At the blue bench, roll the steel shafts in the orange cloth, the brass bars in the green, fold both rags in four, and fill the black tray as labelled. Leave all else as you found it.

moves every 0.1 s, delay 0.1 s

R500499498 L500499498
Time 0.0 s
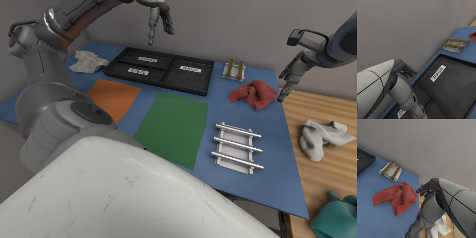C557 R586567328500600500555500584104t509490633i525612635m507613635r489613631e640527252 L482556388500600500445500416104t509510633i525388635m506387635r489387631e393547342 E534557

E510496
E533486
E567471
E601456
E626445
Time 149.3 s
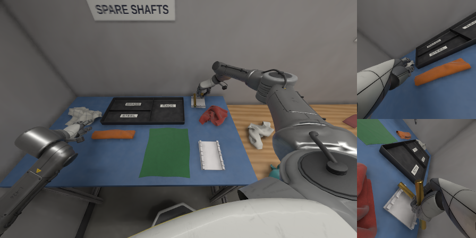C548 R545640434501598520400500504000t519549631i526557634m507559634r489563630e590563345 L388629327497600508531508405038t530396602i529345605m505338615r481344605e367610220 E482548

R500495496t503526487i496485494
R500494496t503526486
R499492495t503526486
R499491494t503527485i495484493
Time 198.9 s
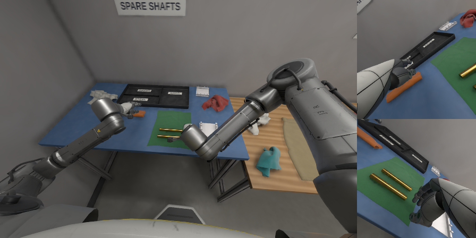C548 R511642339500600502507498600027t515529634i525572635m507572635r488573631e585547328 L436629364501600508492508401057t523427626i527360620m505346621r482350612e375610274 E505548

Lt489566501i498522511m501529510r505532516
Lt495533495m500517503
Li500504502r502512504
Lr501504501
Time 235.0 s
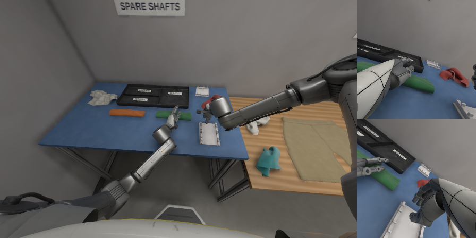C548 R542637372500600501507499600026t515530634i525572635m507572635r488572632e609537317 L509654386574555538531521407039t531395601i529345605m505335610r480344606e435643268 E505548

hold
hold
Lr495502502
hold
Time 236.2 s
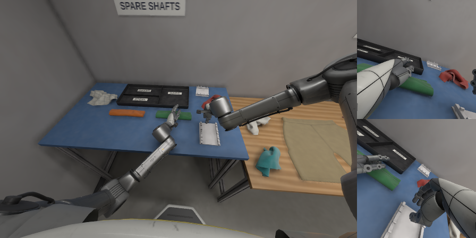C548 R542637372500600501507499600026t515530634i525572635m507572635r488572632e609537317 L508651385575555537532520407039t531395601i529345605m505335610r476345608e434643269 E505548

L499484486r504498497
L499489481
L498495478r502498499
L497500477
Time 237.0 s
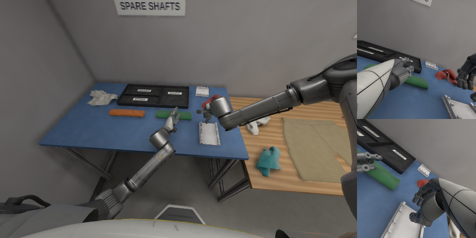C548 R542636372500600501507499600026t515530634i525572635m507572635r488572632e610537317 L508648373575555537532519407039t531395601i529345605m505335610r481342604e430645259 E505548

L499510499
L499508499
L499505499
L500503499
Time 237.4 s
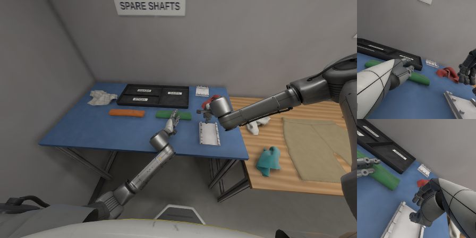C548 R542636372500600501507499600026t515530634i525572635m507572635r488572632e609537317 L508651373575555537532519407039t531395601i529345605m505335610r481343605e431645258 E505548

hold
Lr499499498
hold
hold
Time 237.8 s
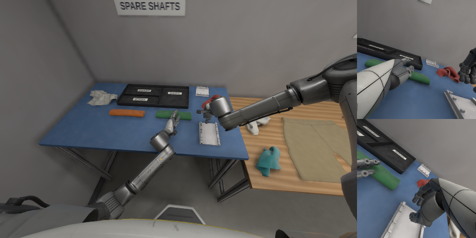C548 R542636372500600501507499600026t515530634i525572635m507572635r488572632e609537317 L508652373575555537532520407039t531395601i529345605m505335610r482343605e432645258 E505548

hold
L500500500r498499497
L500500502r498499496
L500500504r498498495
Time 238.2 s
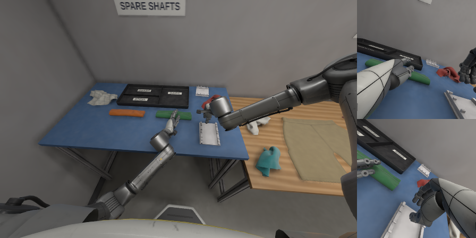C548 R542636372500600501507499600026t515530634i525572635m507572635r488572632e609537317 L508652373575555537532520407039t531395601i529345605m505335610r482342604e432645258 E505548

L500500506r498498494
L500501508r498500498
L500501510r498499499
L500500510r498502503e499496514
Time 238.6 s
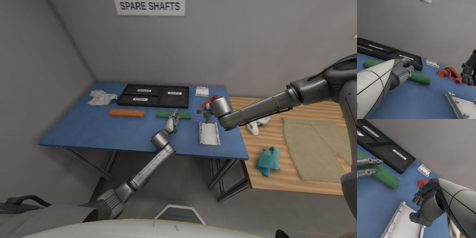C548 R542636372500600501507499600026t515530634i525572635m507572635r488572632e609537317 L508652376575555537532520407039t531395601i529345605m505335610r481341600e432645260 E505548

L500501510r498502504
L500501510r497503505
L501501510r497502504
L501501509r497504505
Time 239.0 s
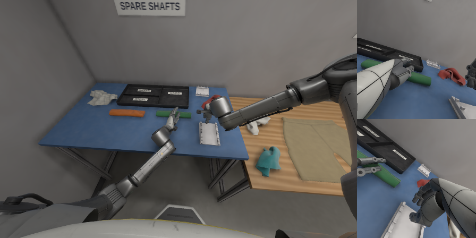C548 R542637372500600501507499600026t515530634i525572635m507572635r488572632e609537317 L508653381575555537532520407039t531395601i529345605m505335610r481341602e433644265 E505548

L501501509r497504505
L501501509
L501501507r497504505
L500501505
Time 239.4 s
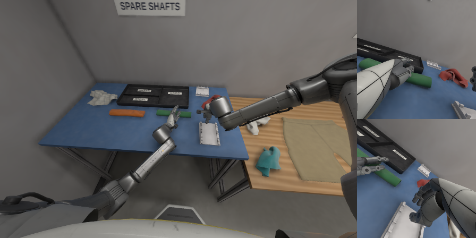C548 R542636372500600501507499600026t515530634i525572635m507572635r488572632e609537317 L509653385575555538532520407039t531395601i529345605m505335610r481343604e434643268 E505548

L500501503r497504504
Lr497504504
hold
hold
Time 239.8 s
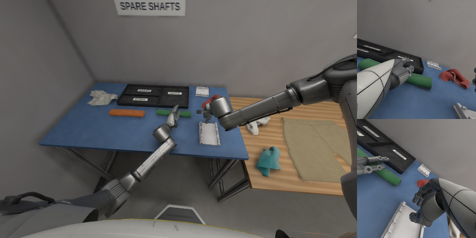C548 R542637372500600501507499600026t515530634i525572635m507572635r488572632e609537317 L509653386574555538532521408039t531395601i529345605m505335610r482344606e434643269 E505548

L500499499
L500496499r496503503
L500492499
L500488498r497502502
L500484498r500499500
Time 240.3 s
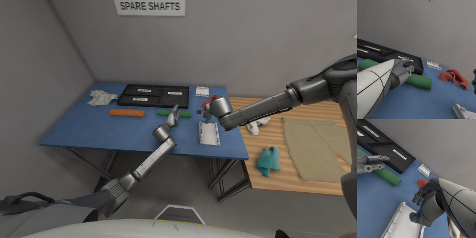C548 R542637372500600501507499600026t515530634i525572635m507572635r488572632e609537317 L509652386575555538532520407039t531395601i529345605m505335610r479346607e434643269 E505548

L499481497r503497498
L495481495499501502500r503498498
L490482493498502505500
L481483492497503508500e465487517
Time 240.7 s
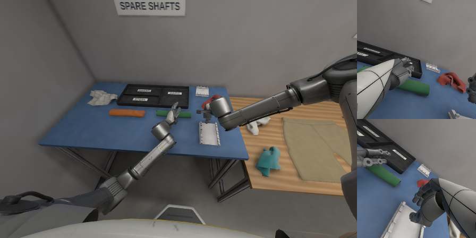C548 R542636372500600501507499600026t515530634i525572635m507572635r488572632e609537317 L507644385574557536531519407039t531395601i529345605m505335610r481345608e428641272 E505548

L474484490497503511500r501501500e457483519
L468487487496504514500r500497496
L465488485495505516500
L464487485495506517500
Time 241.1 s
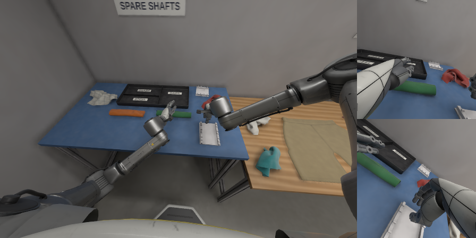C548 R542636372500600501507499600026t515530634i525572635m507572635r488572632e610537317 L496639380565570530524519405039t531395601i529345605m505334610r482348611e410633278 E505548

L464487485495506517500
R500499499 L464487486495505517500
L463488485494505517500e460465516
L463488485494506517500e462462515
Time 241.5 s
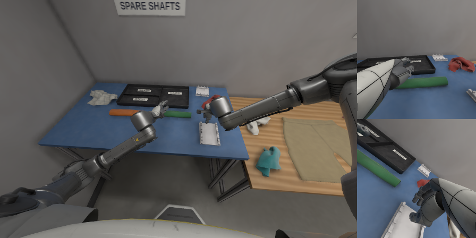C548 R543636372500600501507499600026t515530634i525572635m507572635r488572632e610537317 L481635374549585521513516402039t531395601i529345605m505334610r481347610e393621283 E505548

L463488485494506518500e466463513
L464488485495505517500e471464511
L465489485495505517500
L465488486495505517500
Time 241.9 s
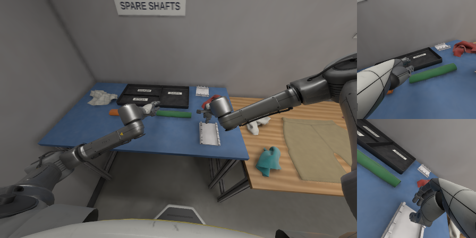C548 R543636372500600501507499600026t515530634i525572635m507572635r488572632e610537317 L468632368531594512504511401039t531395601i529345605m505334610r481347610e383611286 E505548

L465489486494505517500
L468490487495504516500
L474492488496504513500
L482494491497503510500
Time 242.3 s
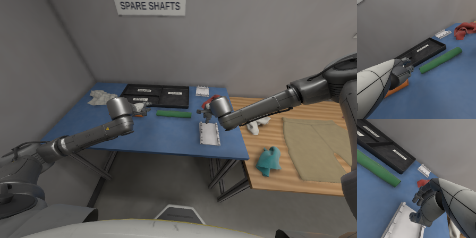C548 R543636372500600501507499600026t515530634i525572635m507572635r488572632e610537317 L451628361507600503495503400039t531395601i529345605m505334610r481347610e372595287 E505548

L488495494497502506500
L494497497498501503500
hold
hold
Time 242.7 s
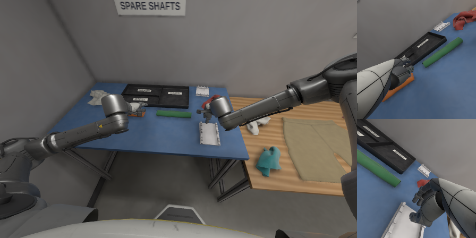C548 R543636372500600501507499600026t515530634i525572635m507572635r488572632e610537317 L446626359500600500493500400039t531395601i529345605m505334610r481347610e370592287 E505548

hold
hold
hold
L502499499
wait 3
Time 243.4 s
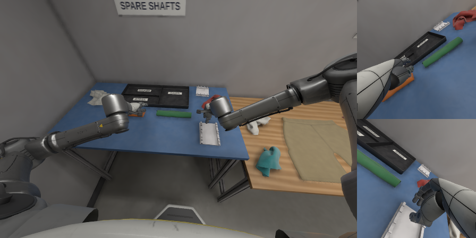C548 R543636372500600501507499600026t515530634i525572635m507572635r488572632e610537317 L447626359500600500493500400039t531395601i529345605m505334610r481347610e370592287 E505548

Lt499503503i500501502m500500501r500498498
Lt494523520i499510511m500507507
Lt487558535i498521519m501524518r502506505
Lt482593530i497536525m501539521r505524517
Lt484590512i498527517m501538515r506530519
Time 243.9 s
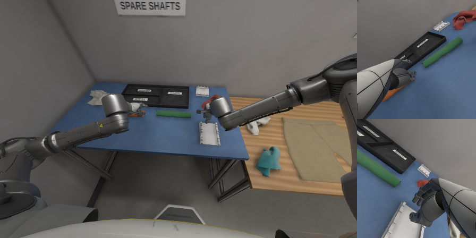C548 R543636372500600501507499600026t515530634i525572635m507572635r488572632e610537317 L447626359500600500493500400061t522433629i527361620m506351624r483350613e370592287 E505548

Li498519509m501526508r505529514
Lt496527495i499509504m501514503r503519507
Lm500507501
hold
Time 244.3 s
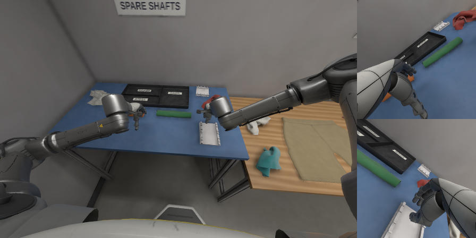C548 R543636372500600501507499600026t515530634i525572635m507572635r488572632e610537317 L447626359500600500493500400104t509508634i525386634m507385635r489385631e370592287 E505548

Lr500501500 B503500497
B512500487
L501499500 B524499474
B535499462
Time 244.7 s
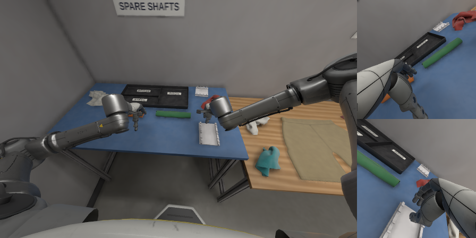C548 R543636373500600501507499600026t515530634i525572635m507572635r488572632e612537319 L447626360500600500493500400104t509510633i525387635m506387635r489387631e372593292 E505548

B541498455
B544498452
B541498455
B533499463
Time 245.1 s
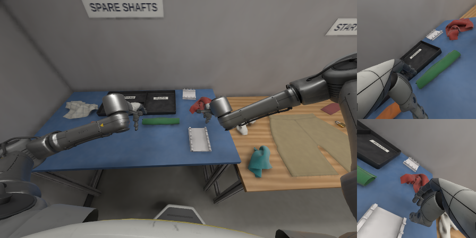C549 R543637372500600500507500600026t515530634i525572635m507572635r488572632e612537316 L447627359500600499493499400104t509510633i525387635m506387635r489387631e372592290 E505548

B522499476
L499497494501500500500 B510499489
hold
hold
